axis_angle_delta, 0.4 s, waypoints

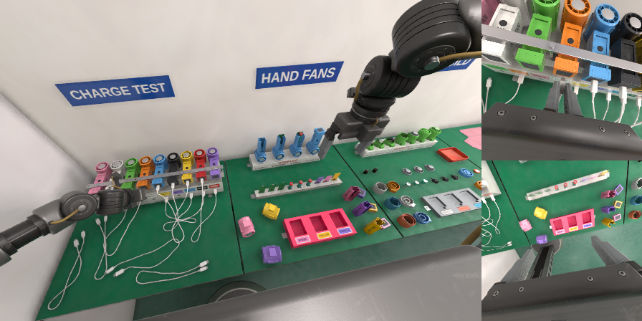R 414 -359 479, 0 0 -100, 0 -100 0, 110. L 589 347 167, 62 0 -79, 0 -100 1, 10. Base. Camera 126 -14 838, 64 -12 -76, -18 -98 0

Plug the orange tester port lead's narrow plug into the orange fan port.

right position: 0.0 0.0 0.0
left position: 0.8 -0.1 0.1; rotation: 0.02 0.04 1.00 0.5; gripper: 0.0
base: 0.0 0.0 0.0
